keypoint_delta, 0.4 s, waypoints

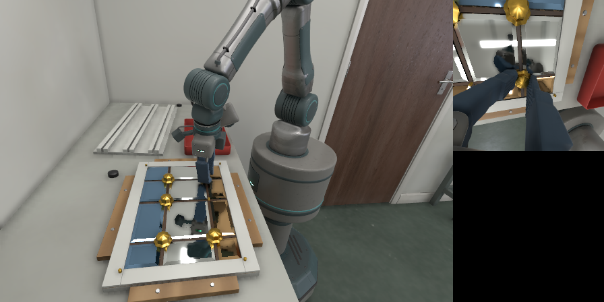R -24 371 554, 3 98 19, 15 -20 97, 22. Base. Camera 405, 4 48 88, 100 -8 0

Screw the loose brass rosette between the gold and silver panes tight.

R490500506524497508547505444 B500500500
